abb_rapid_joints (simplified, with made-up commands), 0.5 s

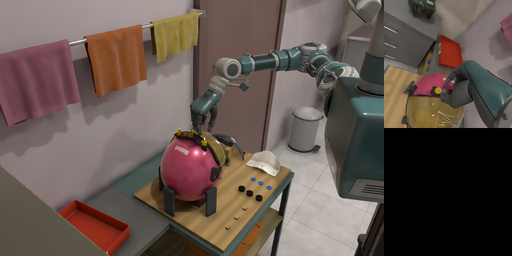R joints 47 86 -50 119 98 -53 -20, 441 -271 1103, 0 0 -100, 68 74 1, 14, tips 15 26 124, 16 67 126, 6 44 74, -10 40 66, -21 39 60. Torso joints 823. Base. Camera 308 642 1639, 17 -85 -50, -98 -19 0
MoveAbsJ [47.2,86.4,-50.1,118.7,98.4,-53.1,-20.4], v10, fine, tool0;
g_MoveTo 14.2;
Set_thumb [15.1,26.3,124.4];
Set_index [15.6,67.2,125.7];
Set_middle [6.3,43.7,74.3];
Set_ring [-9.9,40.4,66.1];
Set_little [-21.4,39.0,59.8];
Set_torso [823.1];
Set_base [0.0,0.0,0.0];

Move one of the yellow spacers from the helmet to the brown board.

MoveAbsJ [44.0,85.5,-52.4,117.7,95.9,-48.7,-21.6], v80, fine, tool0;
g_MoveTo 14.7;
Set_thumb [15.2,25.9,124.7];
Set_index [14.8,67.4,125.6];
Set_middle [6.0,43.7,74.5];
Set_ring [-10.7,40.4,66.2];
Set_little [-20.8,39.1,59.9];
